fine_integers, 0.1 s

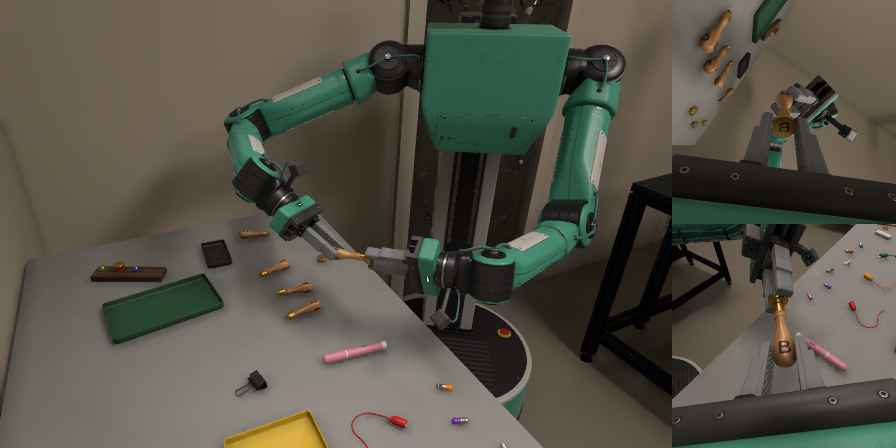R 598 -304 162, 30 81 -50, 95 -26 16, 23. L 619 -226 163, -25 -96 -9, 36 -18 92, 24. Camera 1377 -167 642, -87 -15 -47, -17 99 0
59832,-30374,16234,-18089,-15263,-11884,2282,61911,-22566,16315,16840,1257,-4971,2358

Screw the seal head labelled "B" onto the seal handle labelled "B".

59858,-30410,16229,-18111,-15252,-11888,9,61903,-22625,16278,16821,1143,-4821,1368
